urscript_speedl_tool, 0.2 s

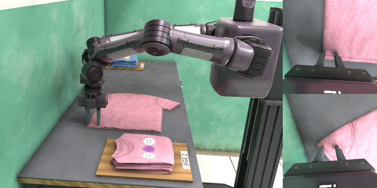R -222 520 1265, 1 100 0, 100 -1 -9, 35. L -177 519 998, 0 100 0, 100 0 -9, 29. Base. Camera 1317, 1 37 93, 100 -3 0

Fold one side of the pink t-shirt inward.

speedl(in_tool([0.001, 0.000, 0.019, 0.00, 0.00, 0.00]), a=5) # right
rq_move(173) # right
speedl(in_tool([0.000, 0.002, 0.022, 0.00, 0.00, 0.00]), a=5) # left
rq_move(187) # left
set_base([0.000, 0.000, 0.00])
